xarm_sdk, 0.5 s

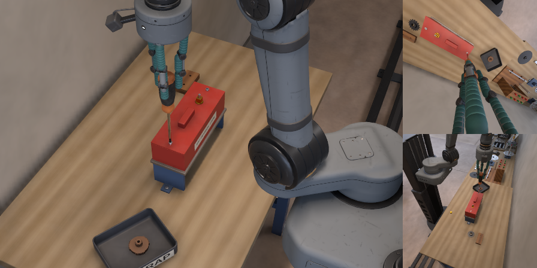R 469 -9 315, 0 0 -100, -96 27 0, 31. Base. Camera 70 694 1059, 28 -61 -74, -91 -42 0
arm.set_servo_cartesian([469.2, -9.3, 314.8, -179.7, 0.1, -105.8])
arm.set_gripper_position(204)
base.move(0.0, 0.0, 0.0)

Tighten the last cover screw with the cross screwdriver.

arm.set_servo_cartesian([468.4, -10.7, 314.8, -179.7, -0.1, -38.6])
arm.set_gripper_position(130)
